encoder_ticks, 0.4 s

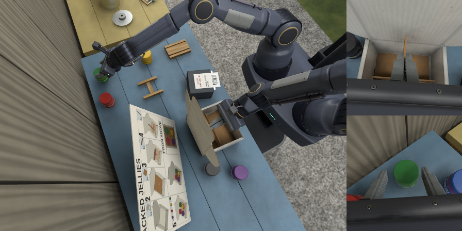R joints 19 63 3 46 114 -32 59, 756 -490 97, 56 -44 -70, -62 -79 0, 60. L joints -49 44 -11 122 67 -33 139, 458 -15 122, 70 -5 -71, -8 -100 0, 2. Torso joints 518. Base. Camera 680 104 861, -14 -30 -94, -89 46 -1
2265,2767,2086,2569,3343,1689,2716,60,1491,2552,1917,3440,2811,1671,3629,2,518,0,0,2048

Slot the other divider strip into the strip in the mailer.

2290,2849,2115,2460,3357,1686,2660,78,1529,2613,1940,3435,2720,1636,3720,0,518,0,0,2048
